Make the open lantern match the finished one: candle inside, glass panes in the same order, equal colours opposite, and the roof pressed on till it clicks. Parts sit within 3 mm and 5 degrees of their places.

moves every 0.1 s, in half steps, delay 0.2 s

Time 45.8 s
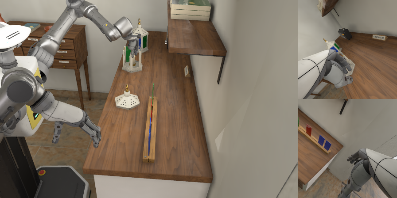C536 R450632381500600500600500504104t509490633i525612635m507613635r489613631e376625323 L485653579500600503467502406016t516465635i526433635m507433636r489456571e403590605

L518502385498532501500
L518502387496532501500
L518504387496532499500e546486447
L518504387498532499500e546486440
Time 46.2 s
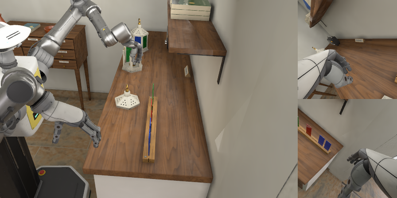C536 R450632381500600500600500504104t509490633i525612635m507613635r489613631e376625323 L490653555500600502446502416016t516465635i526433635m507433636r489456571e413586595

L518502387498534499500e547490438
L518502387498534501500e546494440
L519502389496532501500e545498438
L520504387496532499500e543502435
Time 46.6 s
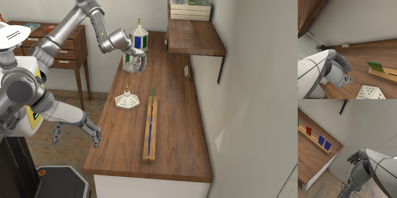C536 R450632381500600500600500504104t509490633i525612635m507613635r489613631e376625323 L494654531500600502428502431016t516465635i526433635m507433636r489456571e422583583

L520504387496532499500e543504435
L518502387498534499500e542506433
L518502387498534499500e540510432
L517504388498532499500e538514432
